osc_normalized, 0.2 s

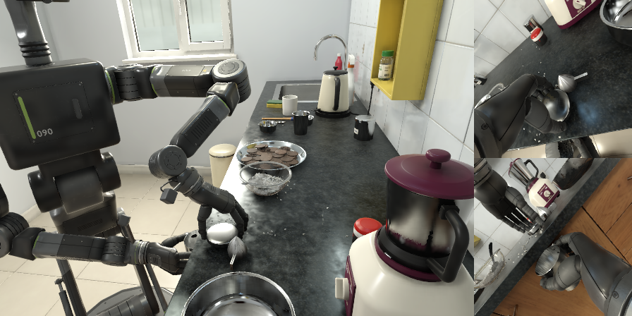R 364 220 854, 3 100 -9, 100 -3 0, 68, tips 15 6 124, 21 88 125, 4 89 125, -12 90 122, -28 89 109. L 456 245 932, 1 2 -100, -58 -82 -2, 72, tips 15 -2 124, 22 -89 125, 4 -89 125, -13 -82 121, -28 -84 109. Camera 980 -40 1410, -76 50 -42, 57 82 -6

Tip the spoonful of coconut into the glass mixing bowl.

[0.000, 0.000, 0.000, 0.000, 0.000, 0.000, -0.10, 0.000, 0.000, 0.000, 0.000, 0.000, 0.000, 0.000, 0.000, 0.000, 0.000, 0.000, 0.000, 0.000, 0.000, 0.000, 0.038, 0.000, -0.001, 0.000, 0.000, 0.000, -0.19, 0.000, 0.000, 0.000, 0.000, 0.000, 0.000, 0.000, 0.000, 0.000, 0.000, 0.000, 0.000, 0.000, 0.000, 0.000]
